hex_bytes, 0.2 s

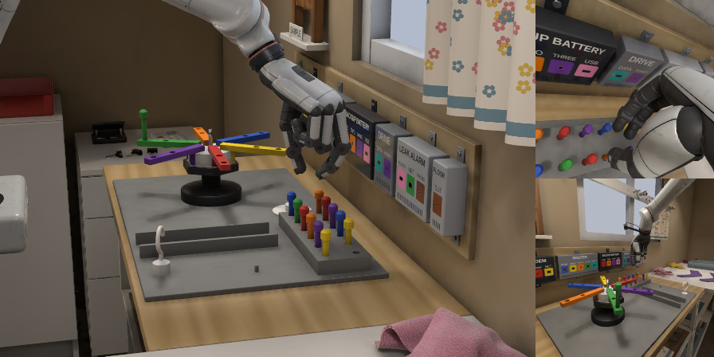R 78 420 1527, -2 100 0, 92 2 -39, 23, tips 21 45 177, 33 89 178, 9 89 178, -14 57 94, -31 55 84. Base. Camera 583, 0 28 96, 100 0 0

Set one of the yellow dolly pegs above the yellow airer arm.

735A0E8E18028017B7D52800800800800800800800800800800800800800800800800800800
